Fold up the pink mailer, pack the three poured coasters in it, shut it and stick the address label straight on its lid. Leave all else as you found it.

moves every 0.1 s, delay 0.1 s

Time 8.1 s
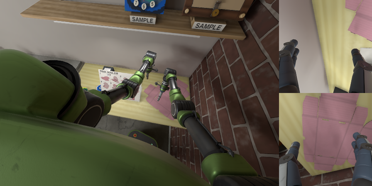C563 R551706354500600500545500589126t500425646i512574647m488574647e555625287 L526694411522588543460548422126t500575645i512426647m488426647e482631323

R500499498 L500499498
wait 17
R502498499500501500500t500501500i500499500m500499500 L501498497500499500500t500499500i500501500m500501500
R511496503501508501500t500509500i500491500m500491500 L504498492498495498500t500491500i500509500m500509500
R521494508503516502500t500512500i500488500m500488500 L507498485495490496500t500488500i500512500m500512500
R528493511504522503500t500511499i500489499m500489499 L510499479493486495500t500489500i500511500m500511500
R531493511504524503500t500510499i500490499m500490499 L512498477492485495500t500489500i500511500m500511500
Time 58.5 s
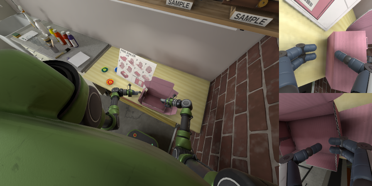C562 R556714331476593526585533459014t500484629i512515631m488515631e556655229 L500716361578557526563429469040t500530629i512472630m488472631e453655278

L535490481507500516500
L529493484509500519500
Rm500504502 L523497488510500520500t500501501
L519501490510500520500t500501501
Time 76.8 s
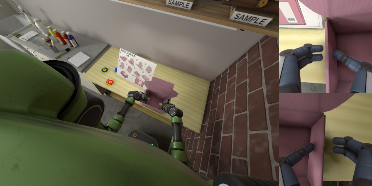C562 R566718331533579551593481470041t500466631i512524630m488524630e551655212 L512719356518579558583519447021t500525631i512486629m488487629e448655257

R505497500493483484500t500502499i500499500m500499500 L496496505508518515500t500499497i500493501m500492501
R505497500493482484500t500504499i500497500m500497500 L496496505508518516500t500503497i500488501m500487501
R504497500493482484500t500508498i500495499m500495499 L496496504508518516500m500490501
R503497500493482484500t500512497i500494498m500495498 L497496504508518516500
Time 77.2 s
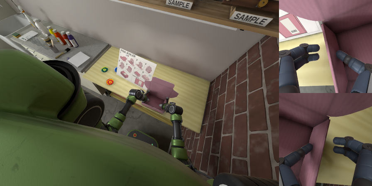C562 R567717331536577552592463489043t500463631i512524630m488523630e552656215 L511717357517577561566537435039t500533630i512477630m488477630e449655259

R502497501493482484500t500506498i500508501m500508501 L498497503508518516500t500499499i500494500m500494500
R503496501493482484500t500506497i500510501 L498497503508518516500i500495500
R503496501493482484500t500507497 L499497502507518516500
R502496501493482484500t500509497m500504500 L499497502507518516500t500494499
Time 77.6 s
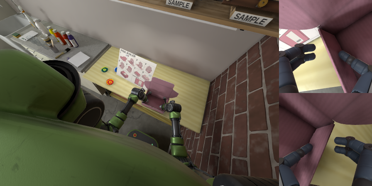C562 R567716332539574554585448510049t500462630i512529631m488528631e552656218 L512716358517574565545552428051t500538630i512470630m488470630e450655261

R502497501493482484500t500508499i500503501m500504501 L499497502508518516500t500496503i500497502m500497502
R501497500492482484500 L499498502508518516500t500495503
R501498500492481484500t500508500i500502501 L500499501508518516500t500494503
R500499500492481484500 L500500500508518516500
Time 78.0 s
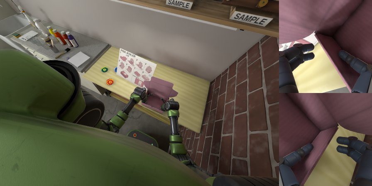C562 R567715333541571556570436530051t500464630i512532631m488533632e552656221 L513715359518572567521564426054t500538633i512467632m488468632e450655263

R500501499493482485500 L499500500508517516500t500493501
R502501498494487488500t500508499 L497501501506513512500
Lt500493500
Rt500509498 L494502502502504505500
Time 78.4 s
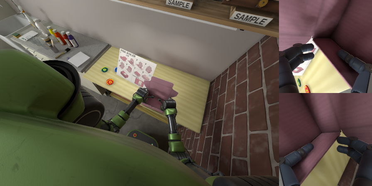C562 R565714335542569559554429545051t500465631i512533632m488533632e552656223 L515714358520569570500571429053t500537634i512467632m488467632e451656264

Lt500493499
hold
Lt500493498
R507503495499499498500 L492503502501500503500
R507506495499501498500 L492505502501499503500
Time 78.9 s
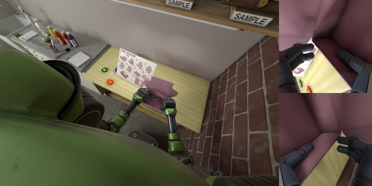C562 R565714335542569559554429545050t500465631i512533632m488533632e552655224 L515714358520569569499571430052t500536634i512467632m488467632e451656264

R507509494499502498500 L492509502501499503500
R507512494 L492512502
R507515494498500498500 L492516502
R507516495 L491518502t500498500
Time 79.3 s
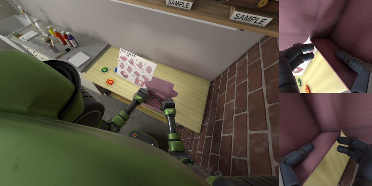C562 R565717335544568558555428543050t500466631i512533632m488533632e552656224 L515716358518569570500571429048t500532632i512467632m488467632e451656265

R507518495t500508498 L491520503
R508522496i500497501 L491523504501501503500t500503502i500502500
R508522496i500495501 L491524504t500506504i500504501
Rt500502501i500492502 L491522505t500509505i500507501
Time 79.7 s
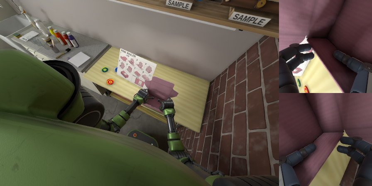C562 R565719337544567559554427542048t500472629i512540630m488533632e553656227 L516719360519568571501572431046t500527629i512461631m488467632e452656267

Rt500499502i500489502 Lt500511505i500510501
R510517497t500497502i500486502 Lt500512505i500512502
Rt500495503i500484502 Lt500512504i500514502
Rt500494503i500482502 Lt500512504i500516502
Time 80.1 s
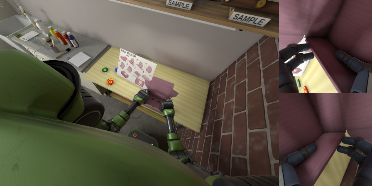C562 R565719337545567560554427542047t500473628i512542630m488533632e553656227 L516719360519567572501573432051t500531632i512458631m488467632e452656267

Rt500493503i500481502 Lt500512503i500518501
R509515497t500492504i500480502 L493516504t500512503i500519501
R504508500496499502500t500492504i500480501 L498508501496500502500i500520501
R499500502497500504500t500492504i500479501 L503500499495499500500t500510502i500521500
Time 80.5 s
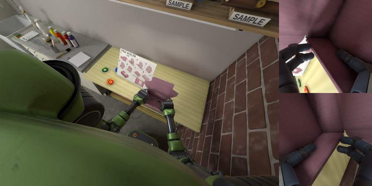C562 R566719337545566560554426541048t500470629i512539631m488533632e553656227 L516719361519567572501573432055t500535633i512460631m488467632e452656268

R497494502499504509500t500492503i500480500 L504493498493494495500t500502498i500515500
R496489502501510512500t500499499i500489500m500497499 L505487498492489491500t500491498i500511499m500503499
R496488502503514515500t500505498i500494499 L505487497491485488500t500489498i500507498
R495489501505517515500t500506498i500499498 L504487497492483487500
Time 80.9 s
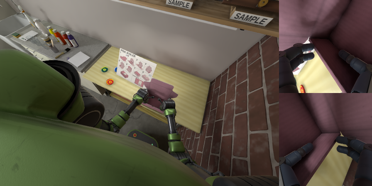C562 R564716335543569558560430538051t500463633i512531634m488533632e552656224 L516717358518569570508570429055t500539633i512467633m488468632e451656264

R496490500506518514500t500505498i500501498m500498499 L502490497493481486500t500496499i500501499m500502499
R495492499507519514500t500504498m500498499 L502492497494481486500t500495496i500503498m500504498
R496494500507519514500t500504499i500499498m500495500 L503495497494481486500t500499497i500504499m500504500
R497495501507519514500t500503499i500496498m500498500 L504495498494481486500t500496498i500505500m500505500
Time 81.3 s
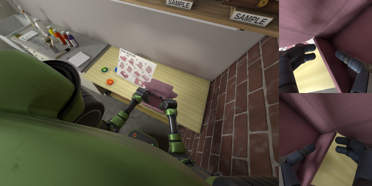C562 R563713335543573554579441518041t500471629i512529632m488529630e552656223 L517713357514573567536559428041t500530631i512472631m488472630e451656264

R497496502506519513500t500509496i500491497m500494498 L504495498494481486500t500497499i500501500m500501500
R497496502506519513500t500505500i500495500m500495500 L503495498494481486500t500491497i500504499m500503499
R496495501507519513500i500496501 L503495498494481487500t500497500i500503500m500503500
R496495500507519514500t500502502i500496501m500496501 L503495498494481487500t500498499i500503499
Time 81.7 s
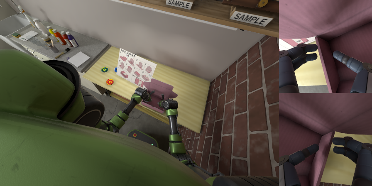C562 R561712336543576550588453495028t500477628i512523630m488523630e552656221 L518712356512576564560546434031t500524628i512476630m488475630e450655262

R497495500507519514500t500501500i500499500m500499500 L503495498494481486500t500492497i500507498m500507498
R497495501507519514500t500507497i500495498m500495498 L503495498495481486500t500496501i500504501m500505501
R497495501507519513500t500503500i500497500m500497500 L503495498495481486500t500497502i500504501m500504501
R497496501506518512500t500504499i500497499m500497499 L503497498495482487500t500500501i500501500m500501500
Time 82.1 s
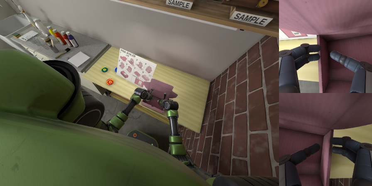C562 R561710337541579546591469472021t500481628i512519630m488520629e552656220 L519710356510578561579531447021t500519628i512481630m488481630e449655262

R498502500505513509500t500509495i500492497m500492497 L502502498496487491500t500493497i500506498m500505498
R499508500t500501500i500499500m500499500 L501508498t500498499i500501499m500502499
R499513499t500504499i500496499m500496500 L500512499t500495498i500504499m500504499
R500514499t500495504i500503502m500502502 L500514499t500503502i500498501m500499501
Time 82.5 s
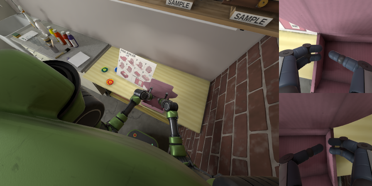C562 R560711337540580545588480458011t500486626i512515629m488515628e552656219 L520711356509580559588521458014t500516627i512484629m488484629e448655261

R500517498m500502504 L499516499m500498502
R500521498m500503505 L499520499t500503502
R500521498m500503506 L498519499499500500500i500499501m500498505
Rm500503507
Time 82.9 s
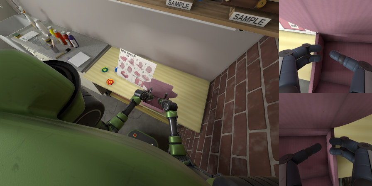C562 R560712339540579546588479458016t500482629i512517630m488516625e553656221 L521713358509579560588522458017t500518629i512483630m488484626e450656263

R500519497m500503508 Lm500497508
Rm500503509
R500519497499500501500m500503510 Lm500497509
Rm500503511 Lm500496510
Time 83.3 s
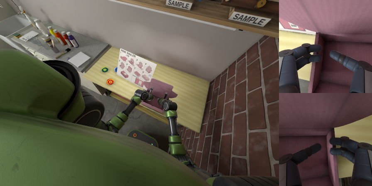C562 R560712340541579545588479458017t500482629i512517630m488516625e553656222 L521713358508579560588523459018t500518629i512483631m488484626e450656264

Rm500504512 L498517499m500496511
R501519497m500504513
R501514498m500505513 L498512501m500495510
R500504499500501502500m500505513 L499502503498502498500m500495510
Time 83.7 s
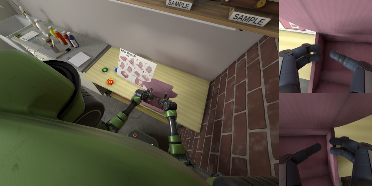C562 R560712340541579545588478458017t500482629i512517630m488516628e553656223 L521712358508579561588523459018t500518629i512483631m488484629e450656264

R499496500500502502500t500496500i500504500m500511511 L500494504t500504500i500496500m500489509
R498491502m500512509 L501488504499502498500m500487508
R501491499502501502500m500513506 L498488503500502497500m500486506
R506493491503500503500m500512503 L489492500500501495500m500487503
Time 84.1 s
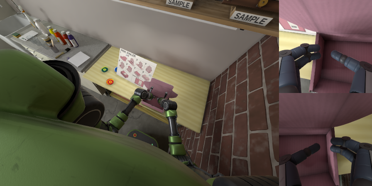C562 R559709338541580543587479456023t500479629i512520630m488520636e552656220 L521710356509581559588521457024t500521629i512480631m488481636e449655262

R510498482505499505500t500498500i500502500m500506499 L481497496499501494500t500502500i500499500m500493498
R511501478505499506500m500497494 L477501495499500493500t500501500i500499500m500503494
R510508482505500506500m500494493 L480508496498500492500m500506494
R507518490505500506500 L488518499498500492500m500505496
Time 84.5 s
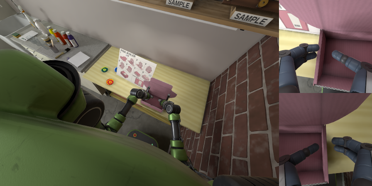C562 R561709333537581546589485456030t500477629i512522630m488527636e552656214 L516709356514580558588516456030t500523629i512479631m488473635e448655258

R503525496504500506500t500504500i500496500m500504497 L495525500497500493500t500496500i500504500m500498498
R501527499503500505500m500497499 L499527501498500495500m500505499
R500521500502500504500t500501499i500499500m500497499 L499521500498500497500t500499500i500501500m500503499
R500513499t500503498i500498499m500492499 L500512499499500498500t500496498i500503498m500507498
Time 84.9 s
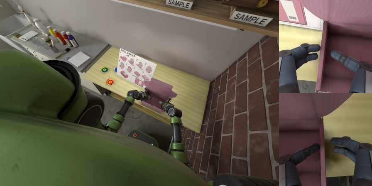C562 R563716331531581550589494455024t500480629i512519630m488523631e551655211 L513716356521581555589507456023t500520629i512481631m488478631e448655256

Rt500507496i500495498m500491497 Lt500492496i500506497m500508497
Rt500501501i500498500m500498500 Lt500491495i500507497m500508497
Rt500502502i500496501m500496501 Lt500497502i500503501m500503501
Rt500502503i500497502m500497502 Lt500499503i500502502m500502502
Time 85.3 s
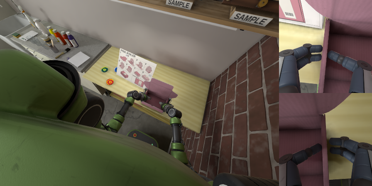C562 R563718331530581551589495455015t500484627i512516629m488516629e551655211 L513718356522581554590505456011t500513626i512486628m488485628e448655257

Rt500504501i500496501m500496501 L500500500t500505503i500498502m500502502
Rt500505500i500495500m500495500 Lm500504501
Rt500505500i500495500m500495500 Lt500503501m500504501
Rt500501500i500499500m500495500 Lm500505500
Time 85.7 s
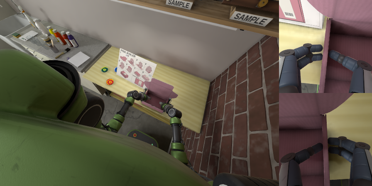C562 R563719331530581551589495455008t500487630i512512631m488512631e551655211 L513719356522581554589505456013t500516629i512485630m488488631e449655257

Rt500502499i500498499m500499499 Lt500498499i500502499m500501499
Rt500506496i500495497m500496497 Lt500494497i500505498m500503497
Rt500510493i500492495m500494495 Lt500491495i500507497m500506496
Rt500510493i500491495m500493495 L500500499t500492495i500506497m500506496
Rt500509494m500493496 Lt500493496i500506498m500508496
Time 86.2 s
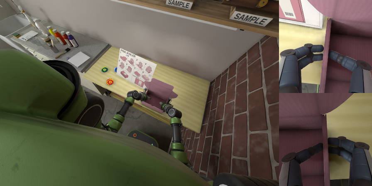C562 R563719331530581551589495455005t500489629i512512631m488510630e551655211 L513719356522581554589505456007t500513627i512489629m488490630e449655257

Rm500493497
hold
hold
R502493496 L502493496
R506481490 L507481490
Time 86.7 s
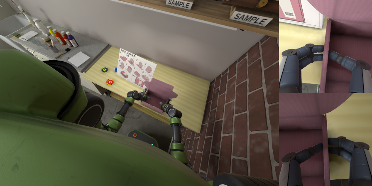C562 R563719331530581551589495455004t500489628i512511630m488510630e551655211 L513719356522581554589505456005t500512627i512490629m488490629e449655257

R515477480 L515477480
R524482467 L525482468500501500500
R531492457 L532491458
R535497452500501500500 L536497454
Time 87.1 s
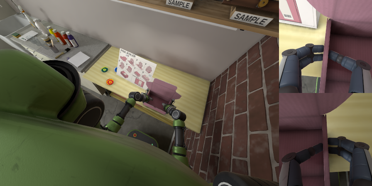C562 R567713326530581551589495455004t500489628i512511630m488510630e550655206 L517713351522581554589505456005t500512627i512490629m488491629e446654254

R530499460 L531499461
R518500475 L520499475
hold
R502500497
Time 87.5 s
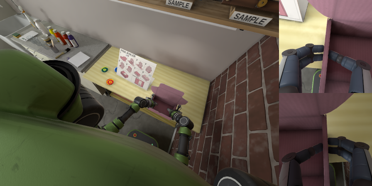C562 R577712313530581551589496455004t500489628i512511630m488510630e544653198 L528712338522581554589506455005t500512627i512490629m488490630e440654254

hold
hold
hold
hold
Lt500494497i500505497m500507497 B500504500
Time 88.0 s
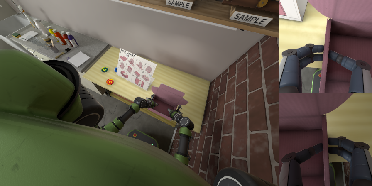C562 R577712313530581551589495455004t500489628i512511630m488510630e544653198 L528712337523581554589505455005t500512627i512490629m488490630e440654254

B501512500
B502522500
B503530499
R495499502 B504538499
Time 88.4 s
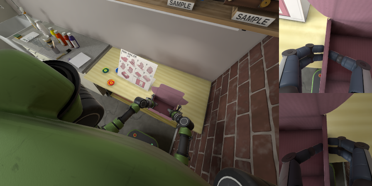C562 R576713313530581551589496455004t500489628i512511630m488510630e543653198 L527712338522581554589506455005t500512627i512490629m488491630e439654254

B504546499
B505553499
L499500500 B505558499
B506562499
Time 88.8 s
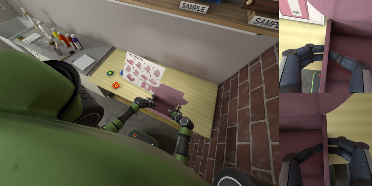C562 R577712313530581551589495455004t500489628i512511630m488510630e546653196 L527712338523581554589505455005t500512627i512490629m488490630e442654252

B506566499
B506569499
B506570499
Rt500508496 B506570498
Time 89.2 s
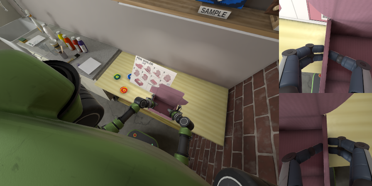C562 R577712313530581551589495455004t500489628i512511630m488510630e547653196 L528712338523581554589505455005t500512627i512490629m488491630e443654252

B507570498
B506568499
B506565499
B505560499
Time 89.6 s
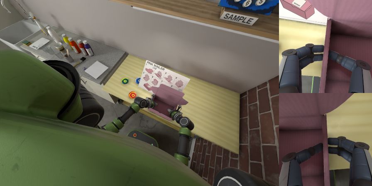C562 R578712312530581550589495455004t500489629i512511630m488510630e547653195 L528712337523581554589505455005t500512627i512490629m488491630e443654252

B505555499
B504548499
B504541499
B503534499
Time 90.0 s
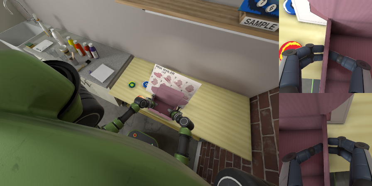C563 R578712312530581550589495455004t500489629i512511630m488510630e547653196 L528713337523581554589505455005t500512627i512490629m488491630e443654252

Lt500494498i500506497 B503526500
B502517500
B501508500
hold
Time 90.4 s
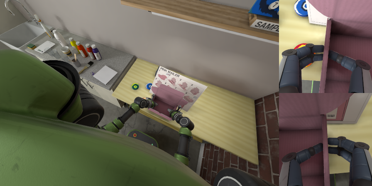C563 R578712312530581550589495455004t500489629i512511630m488510630e545653196 L529713337523581554589505455005t500512628i512490629m488490630e442654253

hold
hold
hold
hold
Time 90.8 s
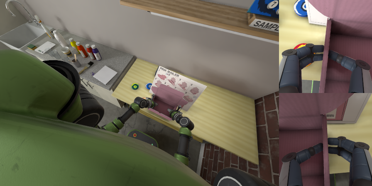C562 R577712313530581551589495455004t500489629i512511630m488510630e543653198 L528712338523581554589505455005t500512628i512490629m488490630e439654254

R501507502 L501508502
R504515503 L504515503
R505518503 L505518503
R503516501t500506496i500493496m500494497 L503515501t500495498i500505497m500506498
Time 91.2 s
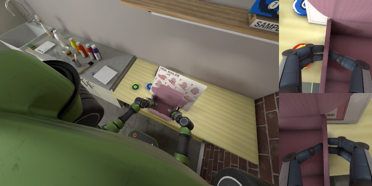C562 R578715313530581550589495455004t500489629i512511630m488510630e544653198 L529715338523581554589505455005t500512628i512490629m488490630e441654255

R501510500t500502499i500498499m500498499 L501509500t500498499i500502499m500502499
Rt500499500i500501500m500501500 L500504499t500501500i500499500m500499500
Rt500498500i500502500m500502500 Lt500502500i500498500m500498500
Rt500497500i500503500m500503500 Lt500503500i500497500m500497500
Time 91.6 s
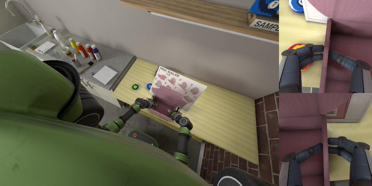C562 R579719314530581551589495455006t500488629i512512631m488511630e544654200 L529719339523581554589505455006t500513628i512489629m488490631e442654256

Rt500496500i500504500m500504500 Lt500504500i500496500m500496500
Rt500492500i500507500m500508500 Lt500507500i500493500m500492499
Rt500494500i500505500 Lt500505501i500494501m500493500
hold
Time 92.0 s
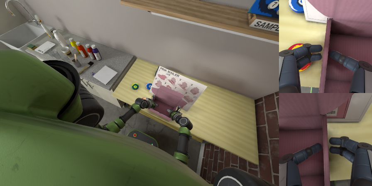C562 R579719314530581551589495455019t500482629i512518631m488517630e544654200 L529719339523581554589505455019t500519628i512483630m488483630e442654256

Li500498501
hold
hold
Li500499500
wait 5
R499499498 L500499499
hold
hold
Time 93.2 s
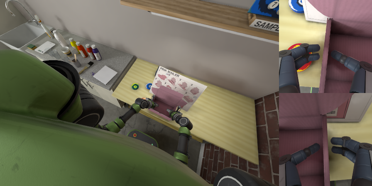C562 R579719314530581551589495455023t500479629i512520631m488520630e544654200 L529719339523581554589505455023t500521629i512480631m488480631e442654256

hold
R500499499
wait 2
R500487499 L499487499
R499474499 L499474499
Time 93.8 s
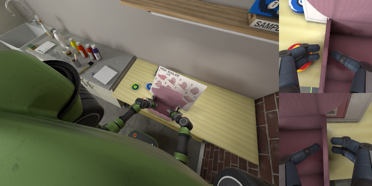C562 R579718313530581551589495455023t500479629i512520631m488520630e544654200 L529718338523581554589505455023t500521629i512480631m488480631e442654256

R499463499 L499463499
R500462498 L499462499t500504500i500497500m500497500
R507474493500500499500 L496471499498497500500
R515489488 L493483499496495500500t500504500i500496500m500496500
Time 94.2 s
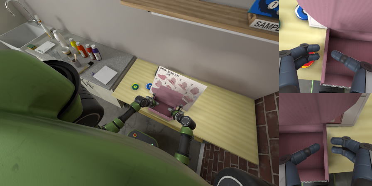C562 R579709313530581551589495455023t500479629i512520631m488520630e544653198 L529709338523581554589505455025t500521629i512479631m488480631e441654255

R521501484499500498500 L489492499494493500500t500504500i500496500m500496500
R524506482499500498500t500498500i500502500m500502500 L488495499494492500500t500504500i500496500m500496500
R524507481498499498500 L487496499494492500500t500505500i500495500m500495500
R523506481499499498500t500498500i500502500 L488497499494492500500
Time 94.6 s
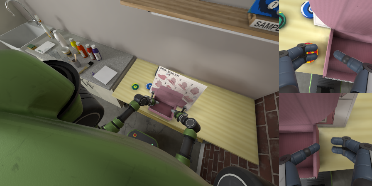C562 R585707308532581550589493455025t500478629i512520631m488521630e541653198 L526704338519584550592503462036t500527629i512474631m488474631e440654254

R516504487 L488497499494492500500t500505500i500495500m500494500
R508502492 L488497499494492500500m500496500
L487497499494491500500t500505504i500494504m500494504
R500500499 L487497499493491500500t500503503i500496503m500496503
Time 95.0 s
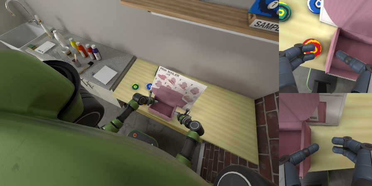C562 R591709304532581550589492456028t500477629i512522631m488522630e538653199 L522704338514588546595500470047t500533630i512469631m488469631e440654253

L487496499493492501500t500506507i500494507m500494507
L488496499493492501500
L488496500494492500500t500506507i500495507m500495507
L488497499494492500500
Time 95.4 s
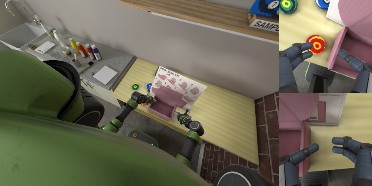C562 R591709304532581550589492456028t500477629i512522631m488522630e538653199 L518703338510591540598499480060t500539637i512462638m488462638e441653252

L487497499494492500500t500505508i500496507m500496507
L487497499494492500500t500503505i500497505m500497505
L488497500494492501500t500505504i500495504m500495504
L488497500494492500500
